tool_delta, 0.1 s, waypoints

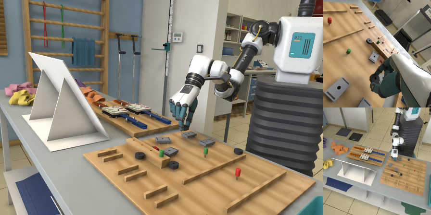R 94 244 753, 0 100 0, -59 0 -81, 9, tips 16 30 124, 16 65 125, 6 44 65, -10 41 57, -21 40 52. Base. Camera 315, 2 24 97, 100 -7 0

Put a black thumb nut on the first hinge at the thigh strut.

R500500493500500499491t501511497i501490497m500501498r500500500l500501499 B500500500
